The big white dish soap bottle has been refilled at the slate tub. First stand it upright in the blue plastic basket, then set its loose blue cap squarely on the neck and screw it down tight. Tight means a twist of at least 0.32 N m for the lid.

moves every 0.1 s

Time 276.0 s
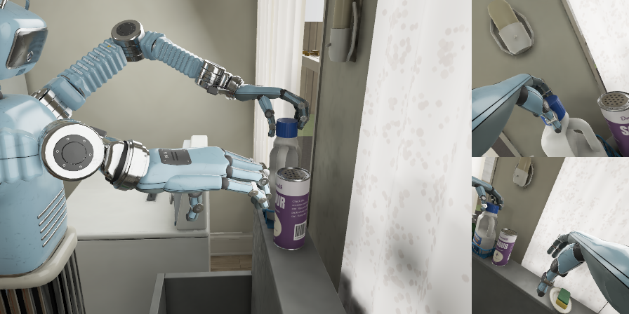C520 R495569380516593532594476523086t517538627i525641627m506641628r489641622l472644606e386535323 L533566483528593476405530509061t516451628i525374628m507373628r489380622l472377607e423517536

Lt500507500i500491500m500492500r500485500l501488500
Lt500507500i499493500m500495500
Lt500505499i499497499
Lt500500499l500496499
L499500500t500498500
hold
Lt500499500l500499500
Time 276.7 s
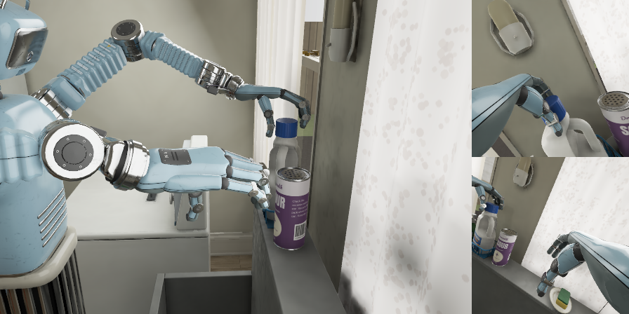C520 R495569380516593532594476523086t517538627i525641627m506641628r489641622l472644606e386535323 L533566483527593476405530510072t516456628i525367627m507367628r489366622l472363606e423516536

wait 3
Lt500495500i500506500m500505499r500505500l500505500
hold
Lt500495500i500506501m500505500r500505500l500505500
Lt500501500i500506501m500505501r500505500l500505500
Li500501500m500505500r500505500l500505500
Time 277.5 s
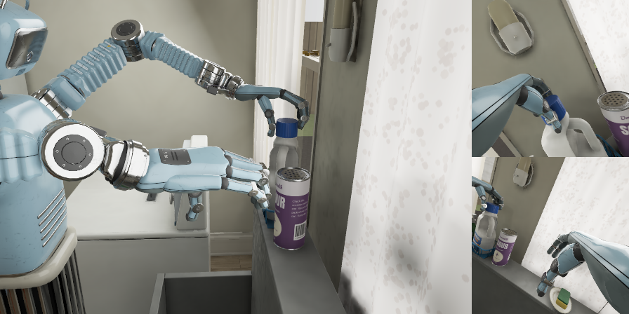C520 R495569380516593532594476523086t517538627i525641627m506641628r489641622l472644606e386535323 L533566483527593476405530510062t516451628i525373628m507373627r489372622l472370606e423516536

Lm500505500r500505500l500505500
Lt500496500i500501500m500499500r500505500l500504500
Lt500489500i500506500m500501500
Lt500483500i500511500m500504500
Lt500483500i499512499m500506499
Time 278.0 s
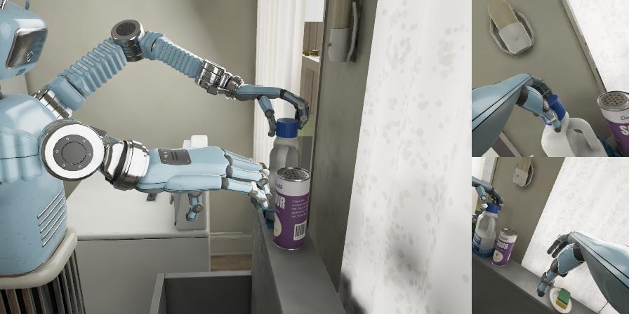C520 R495569380516593532594476523086t517538627i525641627m507641628r489641622l472644606e386535323 L533566483528593476405530510058t516448628i525374627m507374627r489379622l472376606e423517536

Lt500484499i499514499m500509499r500502500l500502500
hold
Lt501486499
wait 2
Lt500492500i499508500m500505500
L499500500t500499500i500501500m500501500
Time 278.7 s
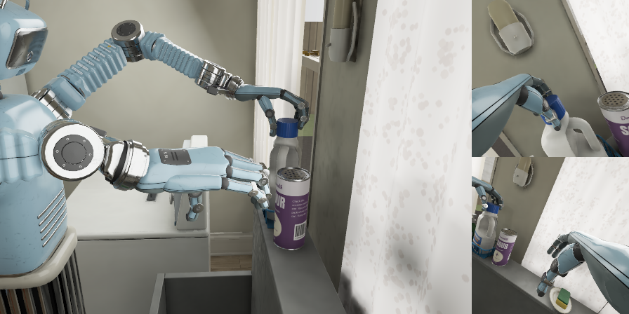C520 R495569380516593532594476523086t517538627i525641627m506641628r489641622l472644606e386535323 L533566483528593476405531509056t516446628i525374627m507373628r489381622l472378606e423517536

Lt500502500i500498500m500498500r500498500l500498500
Lt500504500i500496500m500496500r500495500l500495500
Lt500507500i500493500m500493500r500488500l501492500
Lt500508500m500494500r500488500l500488500
Lt500507499i500497500m500497500r500491500
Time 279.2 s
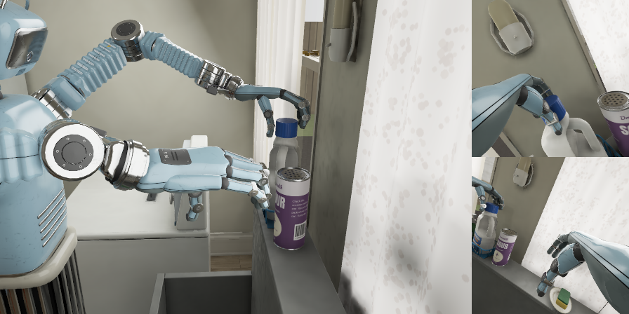C520 R495569380516593532594476523086t517538627i525641627m506641628r489641622l472644606e386535323 L533566483528593476405530509073t516455628i525367627m507366628r489368622l473366606e423517536

L500500500t500502500
Lt500499500m500501500
hold
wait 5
L500501500t500496500i500505500m500505500r500505500l500505500
hold
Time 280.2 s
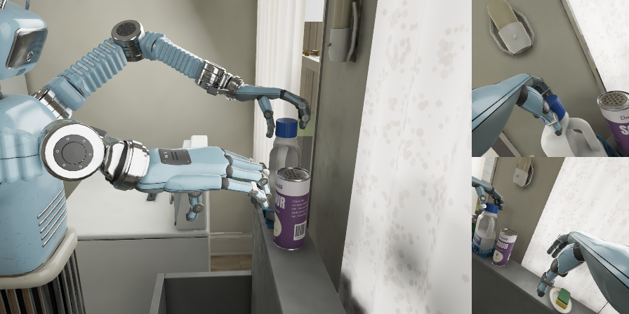C520 R495569380516593532594476523086t517538627i525641627m506641628r489641622l472644606e386535323 L533567483527593476405530510068t516454628i525369627m507369628r489369622l472367606e423517536

Lt500496500i500505500m500505500r500505500l500505500
L499499500t500501500i500505500m500505500r500505500l500505500
Li500505500m500505500r500505500l500505500
Li500505500m500505500r500505500l500505500
Li499500500m500500499r500505500l500504500
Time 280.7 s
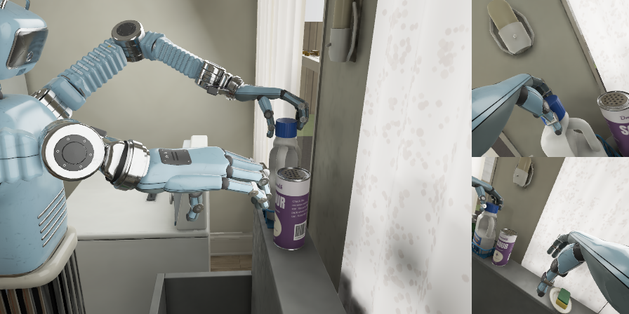C520 R496569380516593532594476523086t517538627i525641627m506641628r489641622l472644606e386535323 L533566483527593476405530510062t516454628i525376627m507375628r489376622l472375606e423517536

Lt500494500i499503500m500501499
Lt500487501i499507500m500503500
Lt500483500i499511499m500506499
L500500501500501500500
Lt501486499i499513499m499509499r500502500l500502500
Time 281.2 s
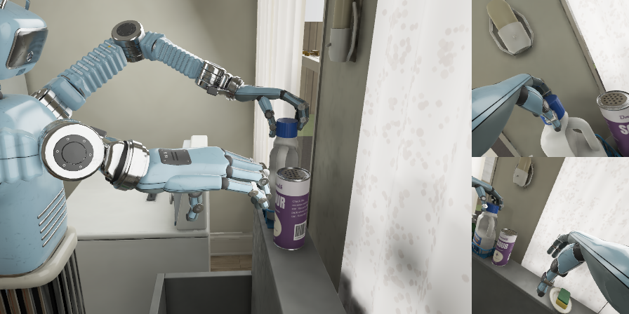C520 R495569380516593532594476523086t517538627i525641627m506641628r489641622l472644606e386535323 L533567483527593476405530510056t516447629i525376627m507374627r489379622l472376606e423517536

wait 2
Lm500509499
Lt500490500i500511500m500507500
Lt500496500i500504500m500503500
Lt500501500i500499500m500499500r500499500l500499500
Lt500503500i499497500m500497500r500497500l500497500
Lt500505500i500495500m500495500r500494500l500494500
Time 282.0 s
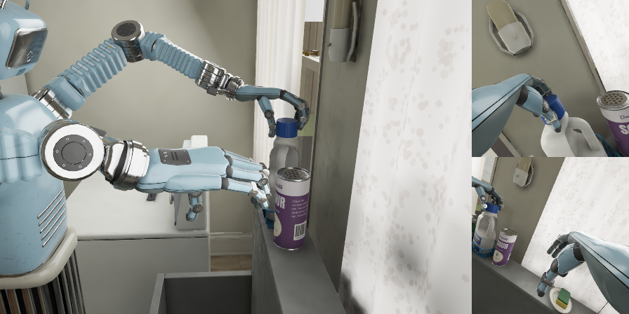C520 R495569380516593532594476523086t517538627i525641627m507641628r489641622l472644606e386535323 L533567483527593476405530510060t516449629i525374628m506373627r489380622l472377606e423517537

L500500500t500507500i500492500m500493500r500486500l501489500
Lt500507499m500495500
Lt500504499i500497500
Lt500500499l500496500
L499498501
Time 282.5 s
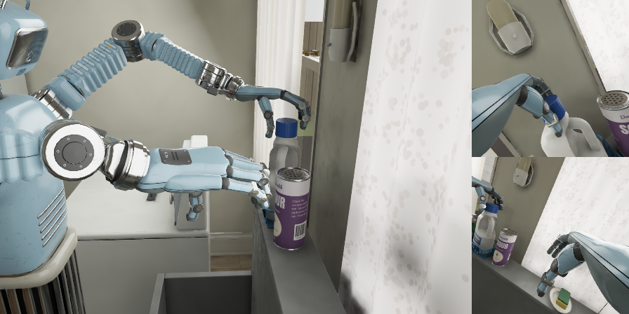C520 R496569380516593532594476523086t517538627i525641627m506641628r489641622l472644606e386535323 L533567483527593476405530510074t516457628i525366628m506367627r489366622l473366606e423517536

L499496502
L500496502
L500498501500499500500
hold
hold
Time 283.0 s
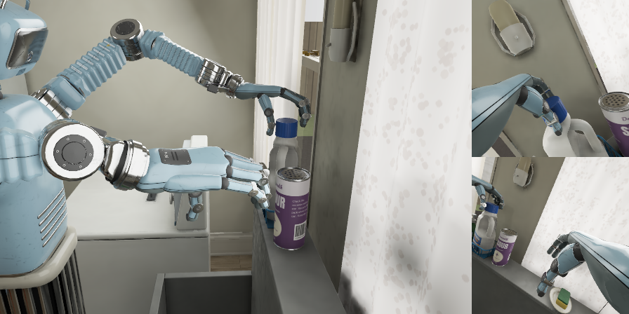C520 R495569380516593532594476523086t517538627i525641627m506641628r489641622l472644606e386535323 L534565484527593476405530510072t516455628i525367628m506367627r489366622l473363606e423516536

Lt500495500i500504500m500505500r500505500l500504500
Ll500505500
Lt500499500i500504500m500505500r500505500
L500500500t500502500i500505500m500505500r500505500l500504500
Lm500505500r500505500l500504500
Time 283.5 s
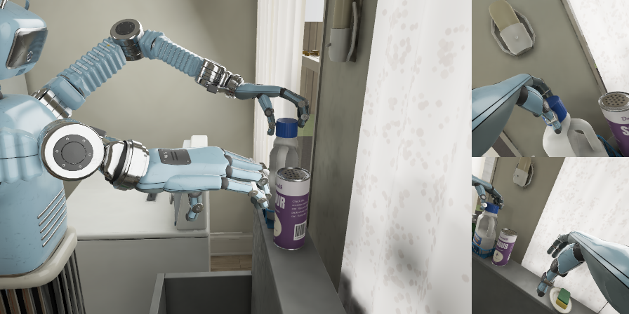C520 R495569380516593532594476523086t517538627i525641627m506641628r489641622l472644606e386535323 L533565484527593476405530510064t516452628i525372628m506373627r489372622l473369606e423516536

Li500505500m500505500r500505500l500504500
Lt500499500i500499500m501500500r500505500l500505500
Lt500493501i500503500m500501500
Lt500487501i500507500m500503500
Lt500482500i499512499m500506499
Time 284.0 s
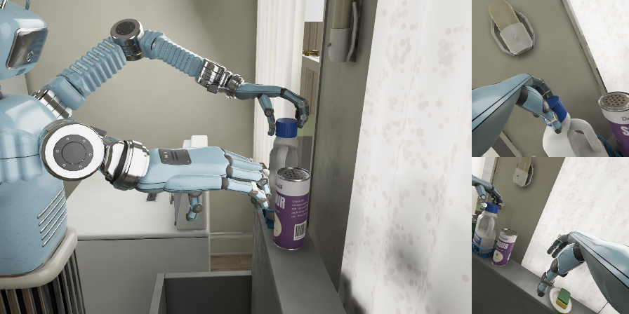C520 R495569380516593532594476523086t517538627i525641627m506641628r489641622l472644606e386535323 L533565484527593476405530510058t516450629i525375628m506375628r489379622l473375606e423516536

Lm500507499
Lt501486499i499513499m500508499r500501500l500502500
L500500500m500509499
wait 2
Lt500493500i499507500m500505500
Lt500499500i500501500m500501500
Lt500502500i500498500m500498500r500498500l500498500
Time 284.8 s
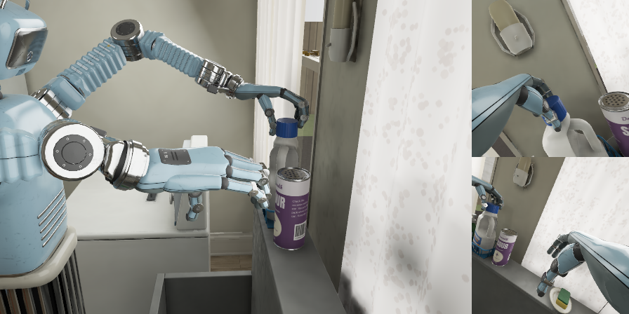C520 R495569380516593532594476523086t517538627i525641627m506641628r489641622l472644606e386535323 L533566483528593476405531510058t516448629i525374628m506374628r489379622l473377606e423516536

Lt500504500i500496500m500496500r500495500l500495500
Lt500506500i500493500m500493500r500489500l500490500
Lt500507500m500494500r500489500
Lt500507499r500492500l500494500
Lt500502499l500495500
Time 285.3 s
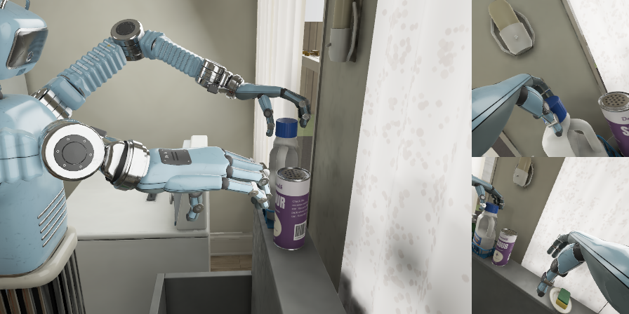C520 R496569380516593532594476523086t517538627i525641627m506641628r489641622l472644606e386535323 L534566483527593476405530510074t516457628i525366628m506367628r489366623l472365607e423516536

hold
Lt500498500
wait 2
Lt500495500i500505500m500505500r500505500l500504500
hold
Lm500505500r500505500l500504500
Lt500501500i500505500m500505500r500505500l500504500
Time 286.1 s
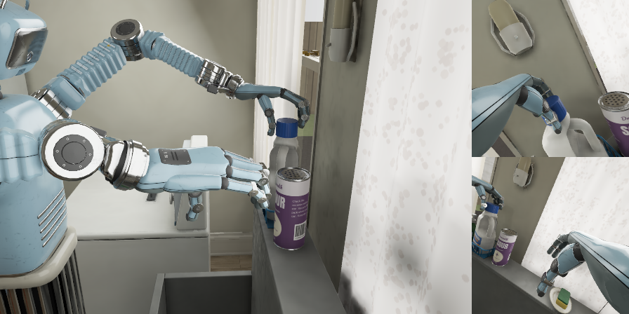C520 R495569380516593532594476523086t517538627i525641627m506641628r489641622l472644606e386535323 L533566483527593476405530510064t516452628i525371628m506372628r489372622l472368607e423516536

Lm500505500r500505500l500504500
Lt500502500i500505500m500505500r500505500l500504500
Lt500499500i499500500m500500499r500504500l500506500
Lt500493501i499503500m500501500
Lt500486501i499507500m500503500
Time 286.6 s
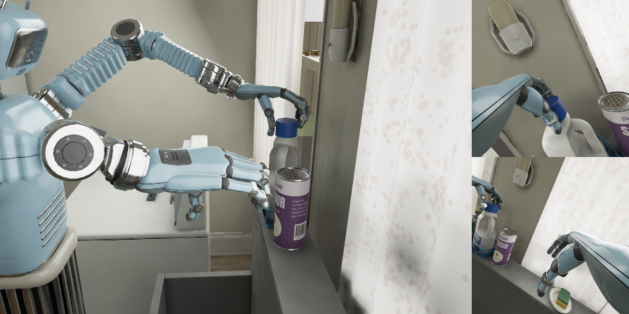C520 R495569380516593532594476523086t517538627i525641627m506641628r489641622l472644606e386535323 L534566483527593476405530510060t516451628i525375628m506375627r489378622l472376607e423516536

Lt501482500i499511499m500506499
Li499511499
Lt501486499i499513499m500508499r499502500l500501500
L499500501500499500500
hold
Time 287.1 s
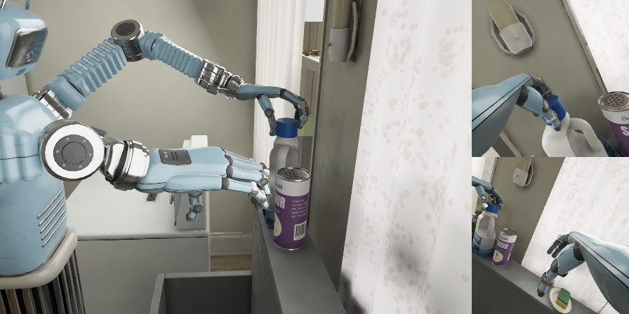C520 R495569380516593532594476523086t517538627i525641627m506641628r489641622l472644606e386535323 L533566483528593477405531509055t516446629i525375628m506374627r488380622l472377606e423516537

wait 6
L500500501t500493500i500507500m500505500
Lt500499500i500501500m500501500
Lt500502500i500498500m500498500r500498500l500498500
Lt500504500i500496500m500496500r500495500l500495500
Lt500506500i500493500m500493500r500489500l500490500
Lt500507500i499493500r500488500l501492500
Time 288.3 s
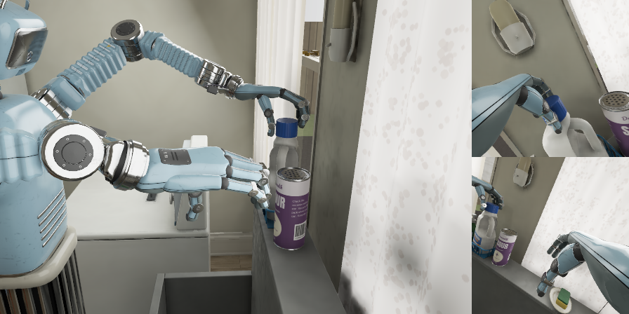C520 R495569380516593532594476523086t517538627i525641627m506641628r489641622l472644606e386535323 L533566484528593477405530509068t516452629i525368628m506368628r488372623l472369607e423516537

L500500500t500506499i500497500l500494500
Lt500502499l500496499
hold
Ll500498500
Ll500499500
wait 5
L500499499
hold
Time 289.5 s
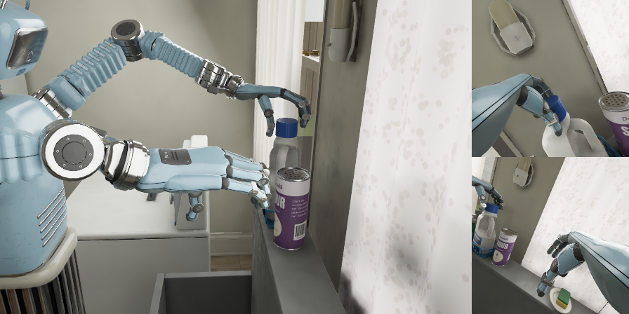C520 R495569380516593532594476523086t517538627i525641627m506641628r489641622l472644606e386535323 L534566483528593477405530509073t516456628i525367628m506366628r488366623l472363606e423516536

L499500500
hold
Lt500495500i500504500m500505500r501505500l500505500
hold
Lt500495500i500505500m500505500r500505500l500505500
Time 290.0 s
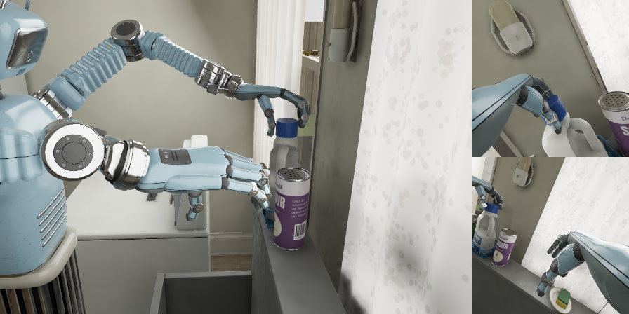C520 R495569380516593532594476523086t517538627i525641627m506641628r489641622l472644606e386535323 L533566483528593477405530509064t516451628i525370628m506371628r489370623l472368606e423516536

Lt499500500i500505500m500505500r500505500l500505500
Lt500501500i500505500m500505500r500505500l500505500
Li499500500m500500499r500505500l500505500
Lt501493501i499502500m500500499l500502500
Lt500486501i499506500m500502500
Lt500481500i499511500m500506500
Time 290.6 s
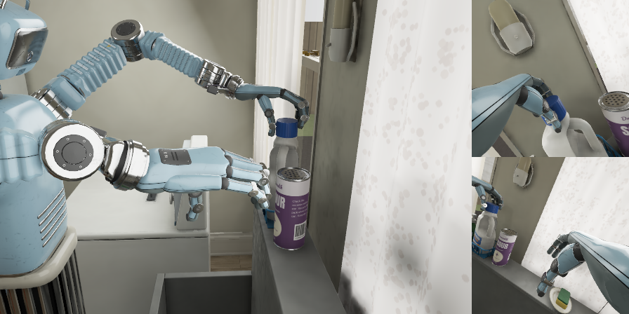C520 R495569380516593532594476523086t517538627i525641627m506641628r489641622l472644606e386535323 L533566483528593477405530509058t516448629i525373628m506373627r489377623l472374606e423516536

hold
Li500512499m500507499r500501500l500501500
Lm500508499
L500500500500501500500
hold
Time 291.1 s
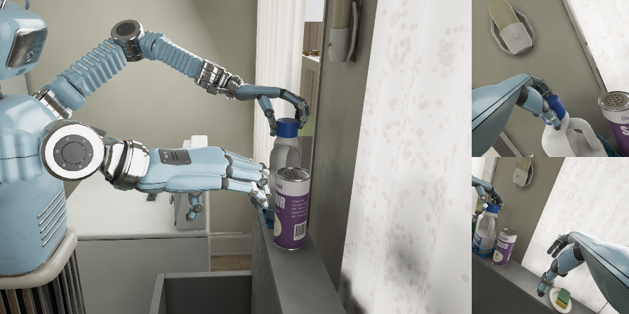C520 R495569380516593532594476523086t517538627i525641627m506641628r489641622l472644606e386535323 L533566483528593477405531509055t516445629i525374628m506373627r489378623l472375606e423517537

hold
Lt500493499i499507500m500504500
Lt500499500i500501500m500501500
Lt500502500i500498500m500498500r500498500l500498500
Lt500503501i500496500m500496500r500495500l500495500
Lt500506500i500494500m500494500r500489500l500491500
Lt500508499i500494500r500490500l501493500
L500500500t500508499i500497500l500495500
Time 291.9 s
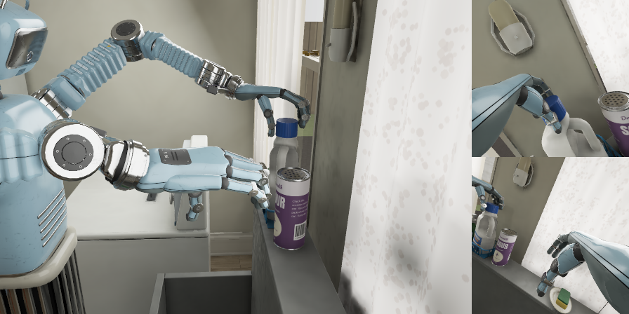C520 R495569380516593532594476523086t517538627i525641627m507641628r489641622l472644606e386535323 L533566483528593476405531510068t516452629i525367628m506367627r489368623l472367606e423516536

Lt501503499l500496500
hold
Ll500499500
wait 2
Lt500496500i500505500m500505500r500505500l500505500
hold
Lt500495500i500505500m500505500r500505500l500505500
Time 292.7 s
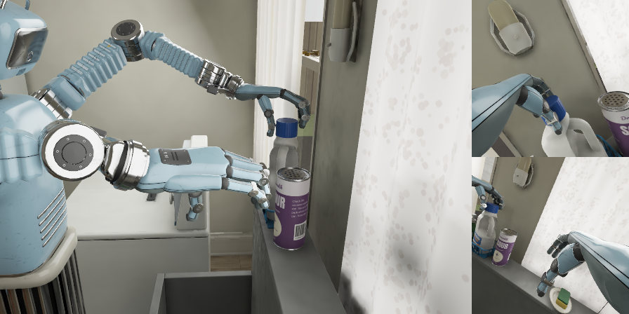C520 R495569380516593532594476523086t517538627i525641627m506641628r489641622l472644606e386535323 L533566483528593476405530510066t516452628i525370628m506370627r489370623l472368606e423516536

Lt500495500i500505500m500505500r500505500l500505500
Lt500501500i500505500m500505500r500505500l500505500
Li499500500m501500500r500505500l500505500
Lt500494500i499502500m500501500
Lt500486500i499506500m500503500
